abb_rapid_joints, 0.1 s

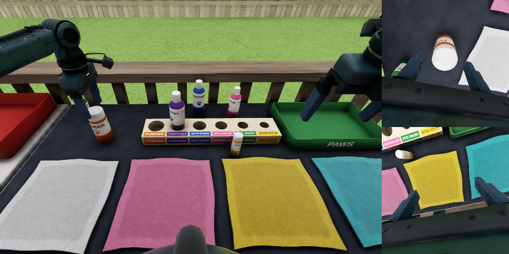R joints 81 63 -52 117 92 -113 52, 406 -293 253, 17 0 -98, -1 -100 0, 110. L joints 93 39 -90 63 91 -94 -66, 584 306 145, -1 0 -100, -100 0 1, 78. Torso joints 347. Base. Head 0 42. Camera 113 0 482, 74 0 -67, 0 -100 0
T_ROB_R: MoveAbsJ [81.0,62.7,-51.7,117.1,91.9,-112.9,52.3], vmax, fine, tool0;
T_ROB_R: g_MoveTo 110.0;
T_ROB_L: MoveAbsJ [93.2,38.9,-89.6,62.6,91.3,-93.7,-66.0], vmax, fine, tool0;
T_ROB_L: g_MoveTo 78.3;
Set_torso [346.9];
Set_base [0.0,0.0,0.0];
Set_head [-0.1,41.9];

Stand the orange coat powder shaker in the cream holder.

T_ROB_L: MoveAbsJ [91.8,39.1,-89.7,63.0,90.8,-92.4,-65.9], vmax, fine, tool0;
Set_base [-0.1,0.0,0.0];
Set_head [-0.2,42.0];
